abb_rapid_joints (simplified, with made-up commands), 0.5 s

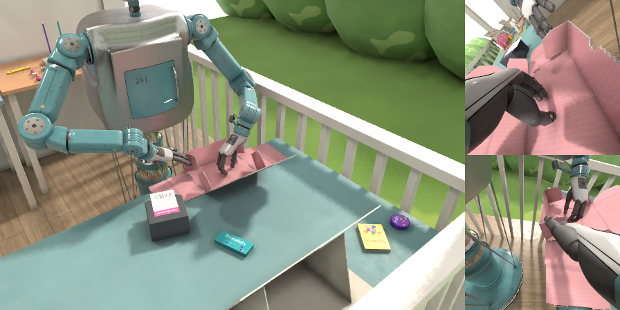R joints 52 44 -80 111 82 -54 -6, 291 -81 814, -47 3 -88, 32 94 -13, 29, tips 55 104 74, 26 143 97, 4 154 101. L joints 22 35 -35 101 64 -64 -46, 406 142 778, 1 -3 -100, -26 97 -4, 36, tips 15 -21 124, 21 -72 125, 4 -72 125. Torso joints 318. Base. Camera 1408 -536 1628, -69 48 -55, 58 81 -2
T_ROB_R: MoveAbsJ [52.3,44.4,-80.4,110.9,82.4,-53.7,-5.6], v10, fine, tool0;
T_ROB_R: g_MoveTo 29.3;
T_ROB_R: Set_thumb [55.3,103.8,74.3];
T_ROB_R: Set_index [26.3,142.7,97.3];
T_ROB_R: Set_middle [3.6,153.5,101.3];
T_ROB_L: MoveAbsJ [22.2,34.7,-34.7,101.1,64.2,-64.5,-45.9], v10, fine, tool0;
T_ROB_L: g_MoveTo 35.9;
T_ROB_L: Set_thumb [15.2,-21.3,124.2];
T_ROB_L: Set_index [21.2,-72.1,125.2];
T_ROB_L: Set_middle [4.1,-72.3,125.0];
Set_torso [317.6];
Set_base [0.0,0.0,0.0];

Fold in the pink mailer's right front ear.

T_ROB_R: MoveAbsJ [52.8,35.6,-80.5,102.6,90.5,-60.1,3.2], v100, fine, tool0;
T_ROB_R: g_MoveTo 29.8;
T_ROB_R: Set_thumb [54.5,103.7,74.4];
T_ROB_R: Set_index [27.3,142.7,97.3];
T_ROB_R: Set_middle [4.6,153.5,101.4];
T_ROB_L: MoveAbsJ [21.5,34.6,-34.6,99.9,65.0,-63.4,-47.5], v10, fine, tool0;
T_ROB_L: g_MoveTo 36.5;
T_ROB_L: Set_thumb [15.1,-20.4,125.2];
T_ROB_L: Set_index [21.2,-72.4,125.2];
T_ROB_L: Set_middle [4.0,-72.6,125.1];
Set_base [0.0,0.1,0.0];
